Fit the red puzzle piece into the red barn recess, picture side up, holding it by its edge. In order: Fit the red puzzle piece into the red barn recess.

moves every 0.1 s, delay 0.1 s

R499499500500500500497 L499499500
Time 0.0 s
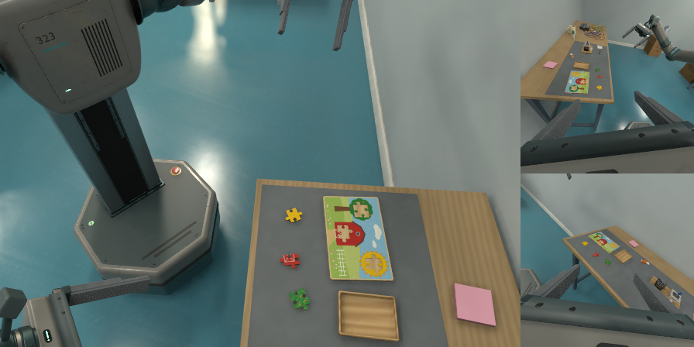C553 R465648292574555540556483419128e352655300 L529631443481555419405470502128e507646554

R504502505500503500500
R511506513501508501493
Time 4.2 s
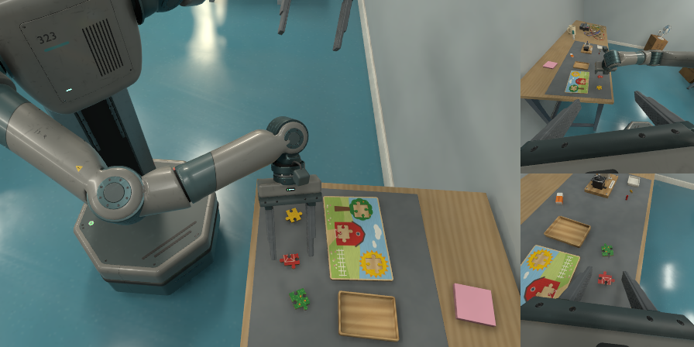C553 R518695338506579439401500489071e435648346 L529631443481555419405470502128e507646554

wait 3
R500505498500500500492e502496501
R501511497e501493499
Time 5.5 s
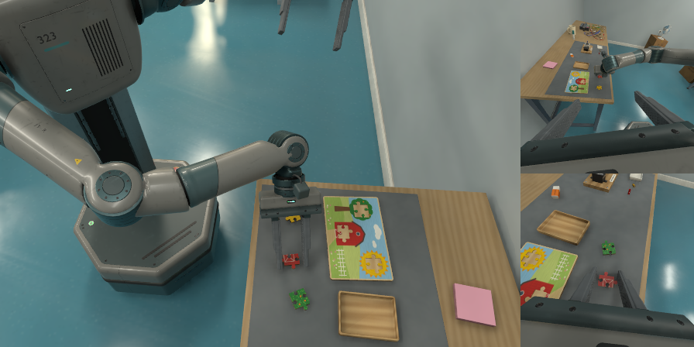C553 R519703335507579439401500489048e436643344 L529631443481555419405470502128e507646554

hold
hold
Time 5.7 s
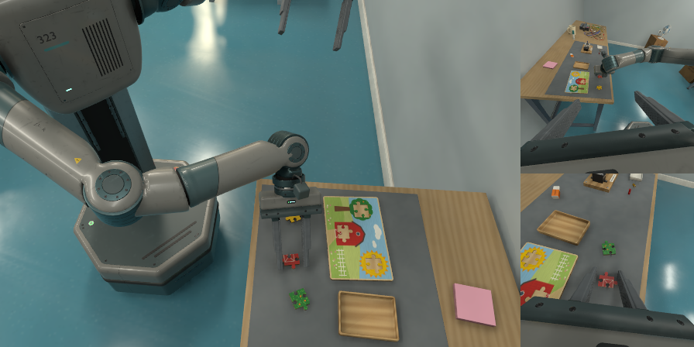C553 R519702335507579439401500489048e436642344 L529631443481555419405470502128e507646554

hold
R499499500500500500492
hold
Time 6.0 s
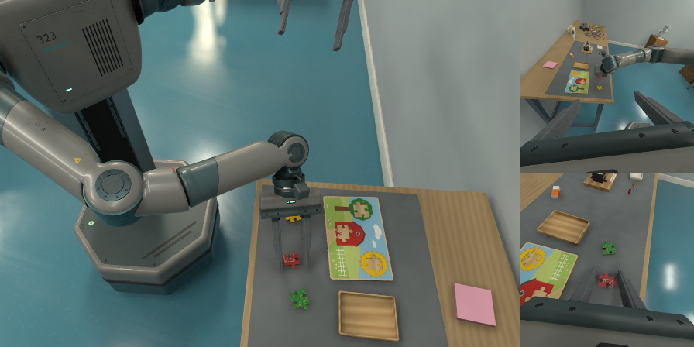C553 R519702335507579439401500489039e436642344 L529631443481555419405470502128e507646554

R498499501500500500492
R498499501
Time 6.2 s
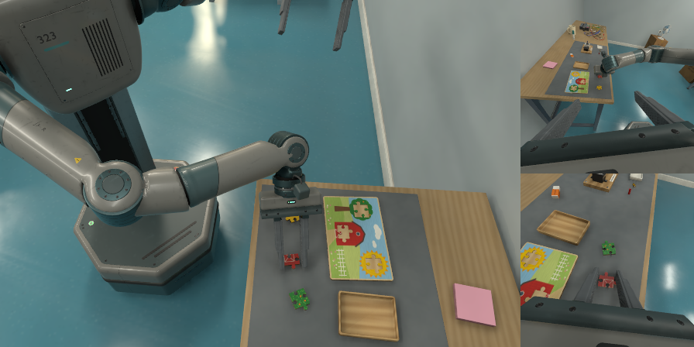C553 R519702335507579439401500489035e436642344 L529631443481555419405470502128e507646554

R498499500500500500492
hold
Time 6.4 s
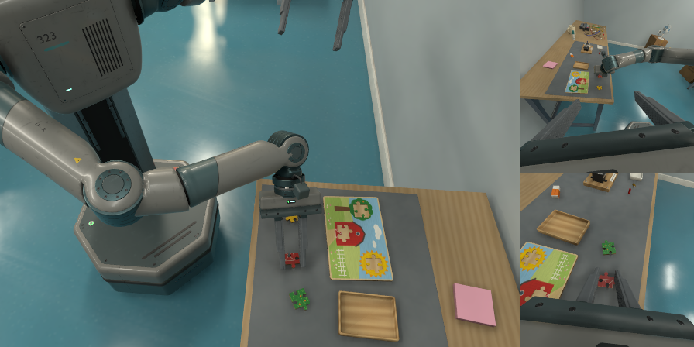C553 R519703335507579439401500489035e436642344 L529631443481555419405470502128e507646554

hold
hold
R501491501500496500500e500490496
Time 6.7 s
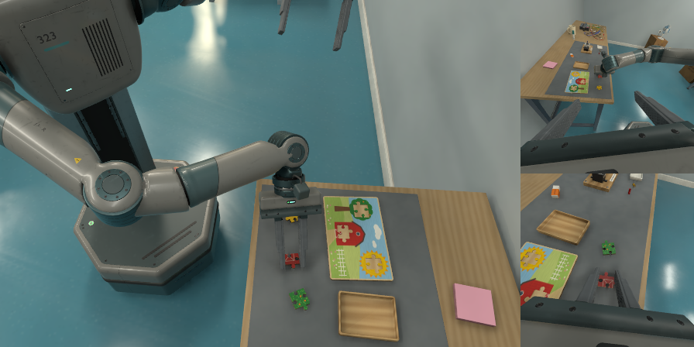C553 R519703335507579439401500489035e436642344 L529631443481555419405470502128e507646554

R503484503500490500500e499481489
R509478506500481500500e495476482
